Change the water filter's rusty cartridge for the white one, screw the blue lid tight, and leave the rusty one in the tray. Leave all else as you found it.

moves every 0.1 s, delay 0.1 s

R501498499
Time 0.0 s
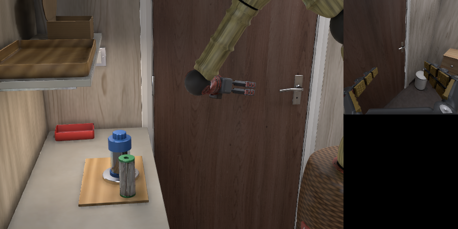C518 R560596616556525579582497443132e579493539

B502498500
B508492500
R501499500 B516483500
B523475500
B529468500
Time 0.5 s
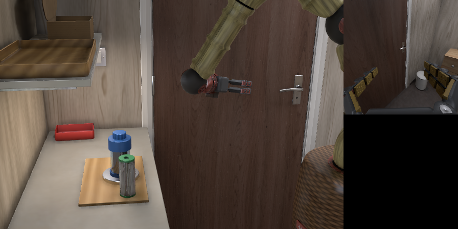C518 R553595620556525579582497443132e571494544

B534463501
B538460501
B540458500
B540458500
B537460500
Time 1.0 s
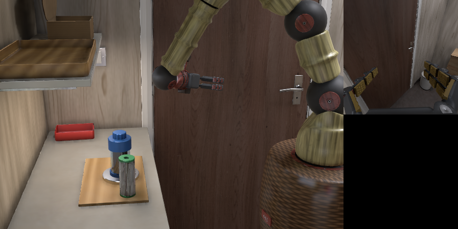C518 R531596634556525579582497443132e553493557

B533464501
B528470501
B522477500
B515485500
B507493500
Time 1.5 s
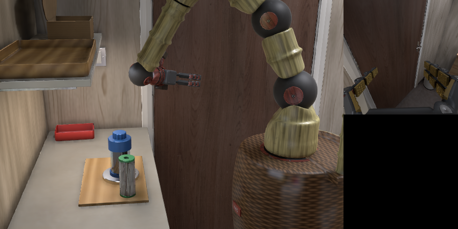C518 R512596647556525579582497443132e532493570

hold
hold
hold
hold
hold
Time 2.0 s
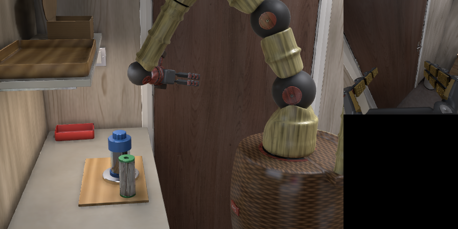C518 R512596647556525579582497443132e531493571

hold
hold
hold
R498500495501501510460
R493502490503502520460
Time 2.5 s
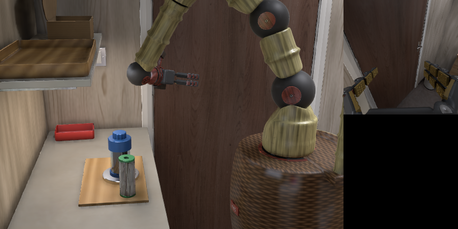C518 R511596647556525579582498443132e531493571

R489503484504503531460
R487504480504505539500
R486505478502508543500
R485505478500510543460
R484505479497512543460
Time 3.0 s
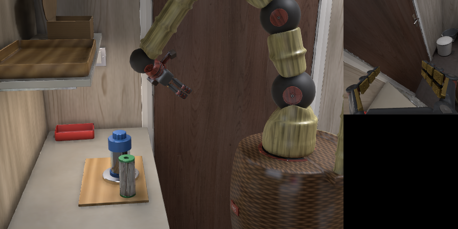C518 R503599637537553577555554436114e545484563

R484506478495514543460
R484505478493517542461
R484505477492519540500
R484505477489521539500
R484506476487522537500
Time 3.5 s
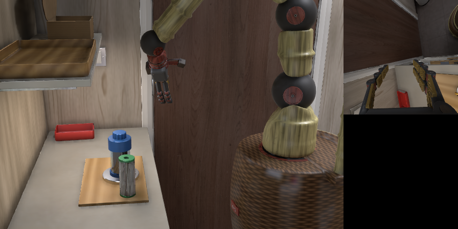C518 R495603626512576564491565425073e558479559

R484505477484523535500
R483505476482524534500
R483505476481527532500
R484506476481529528500
R483506476482533524500
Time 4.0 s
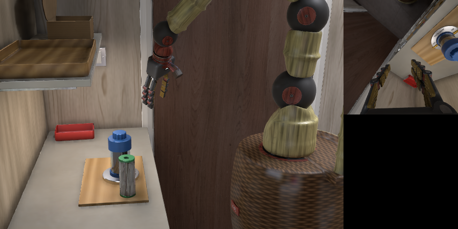C518 R484607613483590539424513436066e571476557

R482506475483537519500
R482506474484539515500
R483507474483540512500
R483506474483540511500
R483506474483541510500
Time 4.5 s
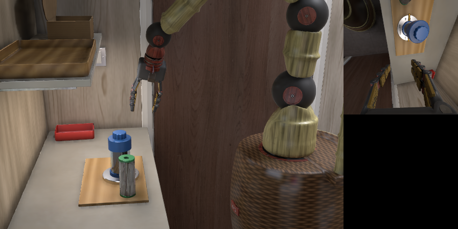C518 R475610601480594528402481496066e567478557

R483506474483541508500
R483506474483541507500
R483506475484541505500
R483505475484542504500
R483505475485541503500
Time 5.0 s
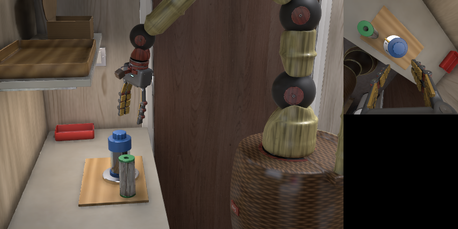C518 R465614588485598513431480569066e557481558

R485505476487538501500
R488503481490530500500
R492501487493521500500
R497500494496510500500
R501499498499503500500
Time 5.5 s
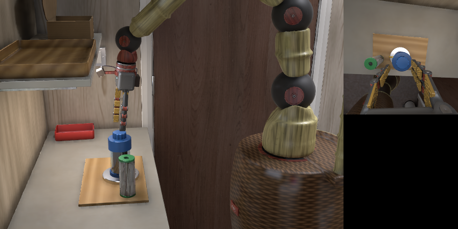C518 R458617578489599503479495598066e548484558

hold
hold
hold
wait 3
R502497499
hold
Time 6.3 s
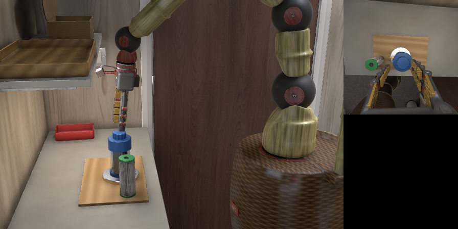C518 R458617578489599503479495598066e548484558

hold
hold
R499502502499500497497
R497507504498501493500
R495513504498501492500
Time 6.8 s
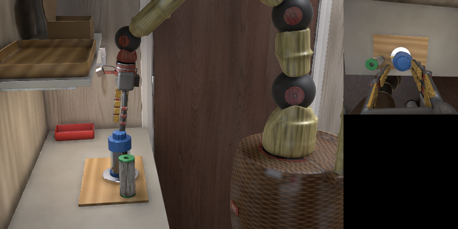C518 R458617578491600502479496598066e545486559

R496515503499500493500
R499515502499500496500
R501512501
R503507499
hold
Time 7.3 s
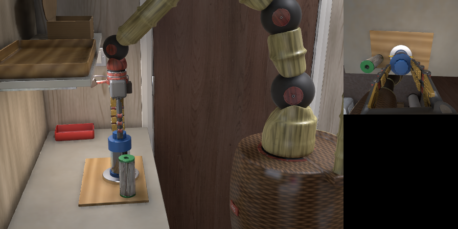C518 R456625580500600500480501598063e537490561

hold
R500499499501500500460
R500499500500500500460
R501498500500500500460
hold
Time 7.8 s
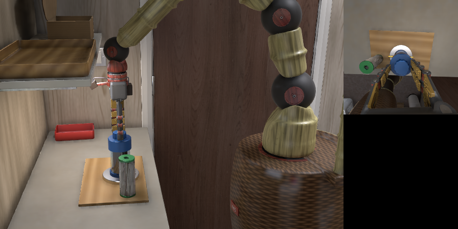C518 R456626580500600500480500598063e537491561

R502498499500500500460
R502498499500500500460
R502499498500500500460
R502499498500500500490
R502499498500500500490
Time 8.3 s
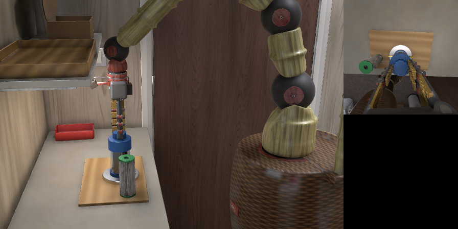C518 R456625580500600500480500598046e537490561

R502499498500500500490
hold
hold
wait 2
R502499498500477500500
R502499498500454500500
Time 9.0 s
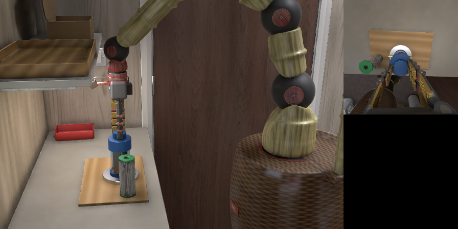C518 R456625580500600500480500598046e537490561

R502498498500442500500
R502498497501441500500
R502498497501442500500
R502499498501442500500
R501499498500442500500
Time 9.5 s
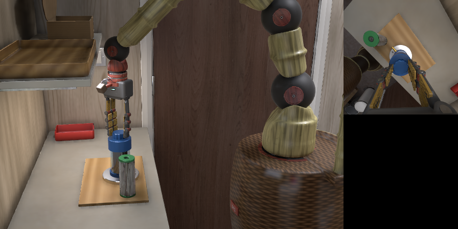C518 R456625580500600500405500532046e537490561

R501499498500442500500
R502499497501442500500
R502498497501442500500
R502499497500442499500
R502499498500442499500
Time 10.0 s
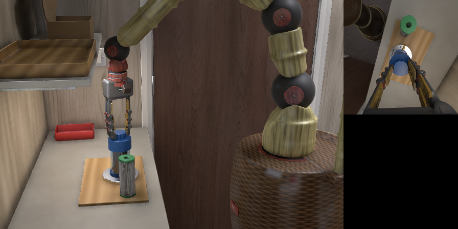C518 R456625580499600500418500443046e537490561

R502499498500442499500
R502499498501442499500
R502499497501442499500
R502499497501442499500
R502499498501442499500
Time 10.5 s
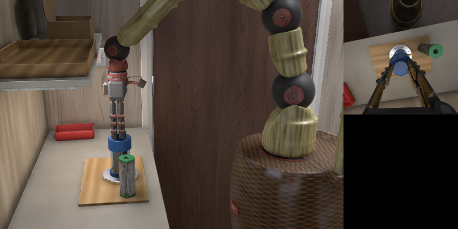C518 R456625580499600499508499400046e537490561

R502499498501442500500
R502499498501442500500
R502499498501442500500
R502499498501442500500
R502499497501442501500
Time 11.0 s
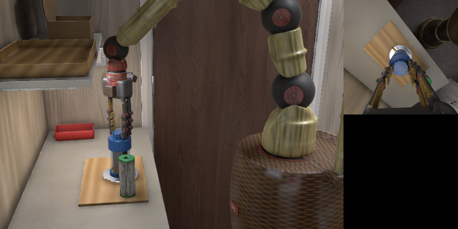C518 R456625580500600499590499457046e537491561

R502498497501442501500
R502499498501441501500
R502499498500441500500
R502498498500446500500
R502499498500466500500
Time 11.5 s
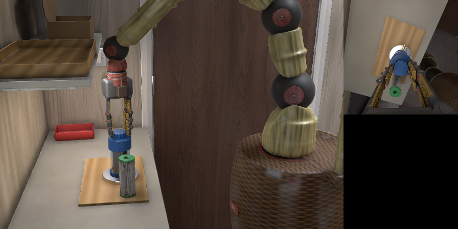C518 R456625580500600500582500557046e537490561

R502499498500486500500
hold
hold
R501498499
hold
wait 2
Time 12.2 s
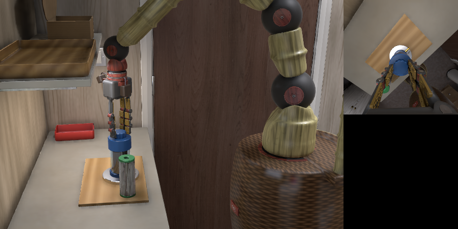C518 R456625580500600500561500579046e537490561

hold
hold
hold
hold
R501498499500500500515
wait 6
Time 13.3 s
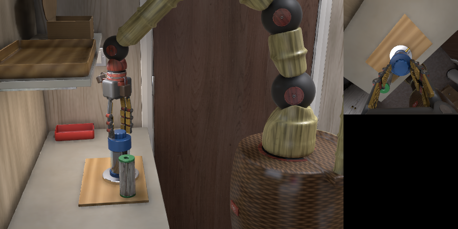C518 R456625580500600500561500579061e537490561

R502499500500515500500
R502499499500537501500
R502499498500552501500
R502498498500556501500
R502498499500557500500
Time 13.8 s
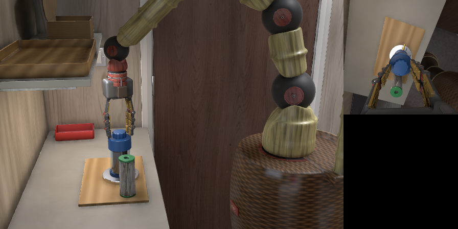C518 R456625580500600500594500535061e537490561

R501498499499558500500
R501498500500558501500
R501498500500557501500
R502498499500557500500
R501498499500557500500
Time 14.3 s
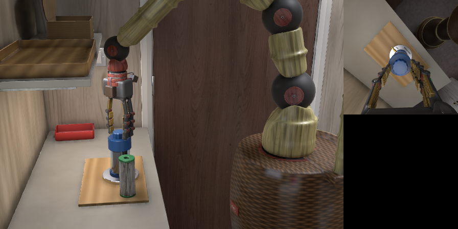C518 R456625580500600500571500429061e537490561

R501498499500557501500
R501498500500557501500
R502498500499557501500
R501498500499557500500
R501498499500558500500
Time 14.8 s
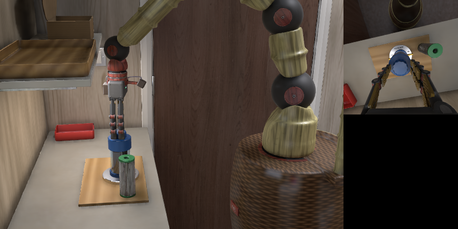C518 R456625580500600500485500401061e537490561

R501498499500558500500
R502499499500557501500
R502499499500557501500
R502498499500557501500
R501498499499557501500
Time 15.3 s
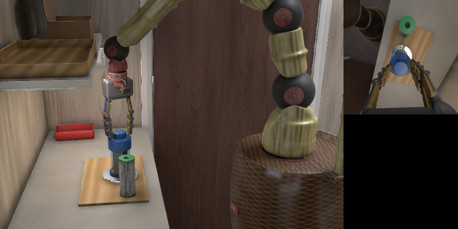C518 R456625580500600500407500463061e537491561

R501498500499557501500
R501498500500557500500
R501498499500557500500
R501498498500557500500
R502498499500558501500
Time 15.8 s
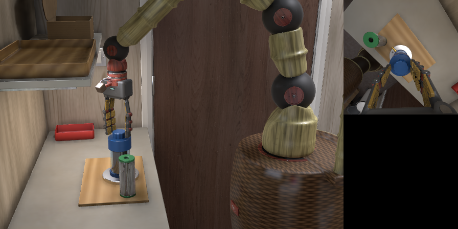C518 R456625580500600500428500569061e537491561

R502498500500557501500
R502499500500543501500
R501499499500521500500
hold
R501498499500500500460
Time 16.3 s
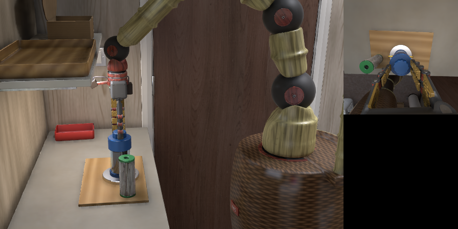C518 R456625580500600500481500598061e537491561

R502498499500499500460
R502498500500499500460
hold
hold
R501498499500500501460
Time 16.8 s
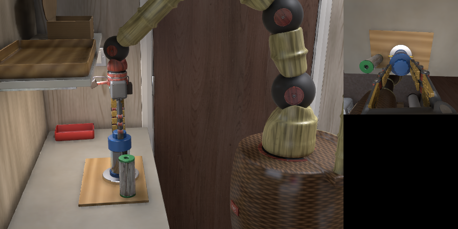C518 R456625580500600500480500598052e537491561

R501498499500500501460
R502498498500500500460
R501498498500500500490
R502498498500500500490
R502498498500500500490
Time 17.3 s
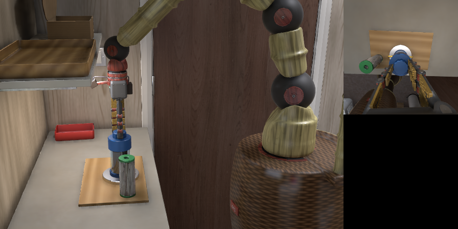C518 R456625580500600500480500598046e537491561

R502498498500486500500
R502498498500463500500
R502498498500447500500
R501498498500443499500
R501498498501442499500
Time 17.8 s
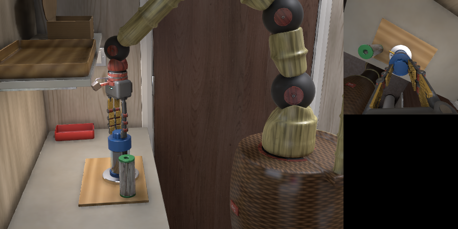C518 R456625580499600500432500573046e538490561

R502498498501442500500
R502498498500442500500
R502498498500442499500
R502498498500442499500
R502498498501442499500
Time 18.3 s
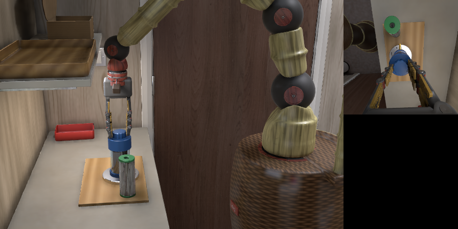C518 R456625580499600500405499468046e538490561

R502498498501442499500
R502498498501442499500
R502498498501442499500
R502498498501442499500
R502498498501442499500
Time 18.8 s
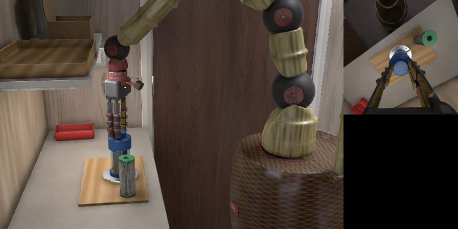C518 R456624580499600499479499402046e538490561

R502498498501442499500
R502498498502442500500
R502498498502442500500
R502498498502442500500
R502498499502442500500
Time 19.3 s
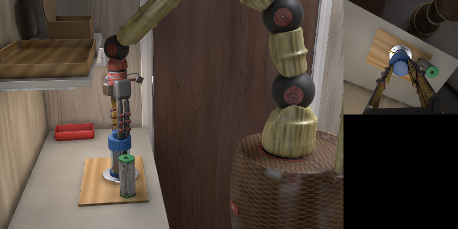C518 R456624580500600499567499425046e538491561

R502498499502442500500
R502498498501442501500
R502498498501442501500
R502498498501442501500
R502498498500442501500
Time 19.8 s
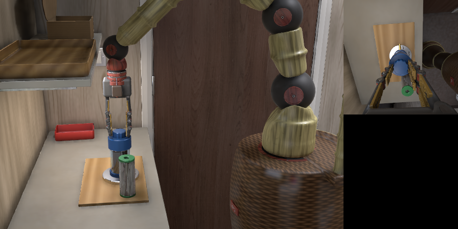C518 R456624580501600500598499520046e537491561

R502498498500442500500
R502498498500456500500
R502498498500478500500
hold
hold
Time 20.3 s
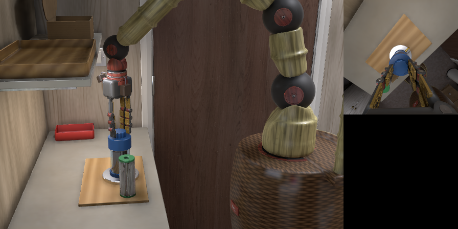C518 R456624580500600500561500579046e538490561

R501498499
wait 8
R501498499500500500515
hold
hold
hold
hold
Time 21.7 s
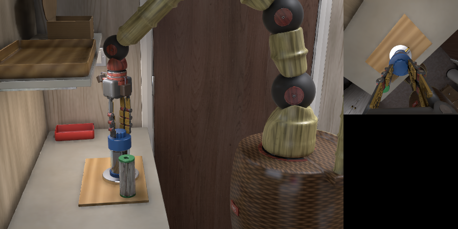C518 R456624580500600500561500579048e537491561

hold
hold
hold
R502498500500507501500
R502498499500528501500
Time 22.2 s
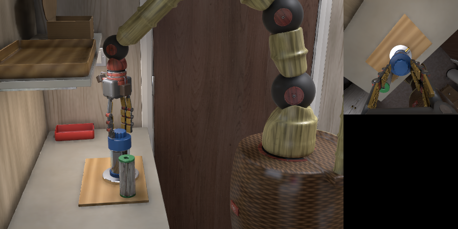C518 R456624580500600500562500579061e538490561

R502498498500547501500
R502499498500556500500
R501499499499557500500
R501499500499557500500
R501498500500557501500
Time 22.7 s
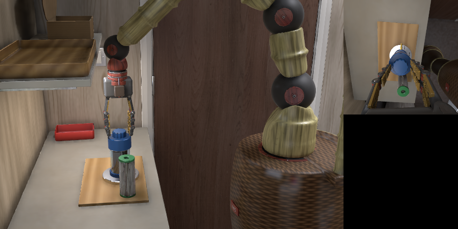C518 R456624580500600500599500513061e538491561

R502498499500557501500
R502498499500558500500
R502499499500558500500
R501499499500557500500
R501498499500557501500
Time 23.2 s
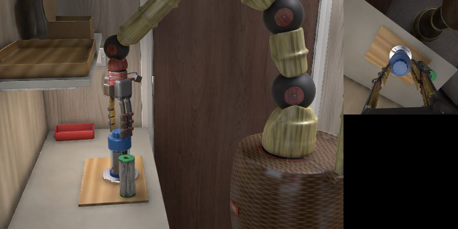C518 R456624580500600500553500415061e538491561

R501498500500557501500
R502498500499557500500
R502498500499557500500
R501498500500557501500
R501498499500557501500
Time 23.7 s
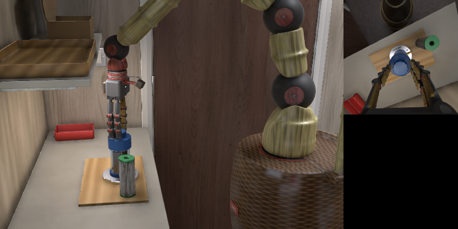C518 R456624580500600500463500407061e538491561

R502498498500558500500
R501498499499558500500
R501499499500557501500
R501499500500557501500
R502498499500557501500
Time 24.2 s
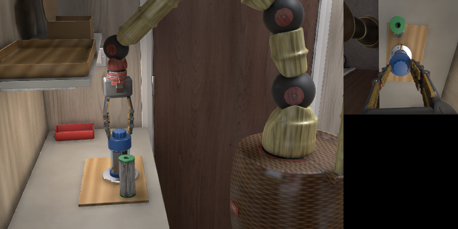C518 R456624580500600500400500496061e538491561

R502498500499557500500
R502498499499557500500
R501498499500557501500
R501498499500557501500
R501498499500551500500
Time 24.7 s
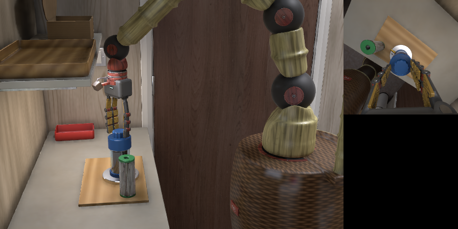C518 R456624580500600500446500584061e538491561

R501498499500530500500
R501499499
hold
R502498500500500500460
R501498500500500500460
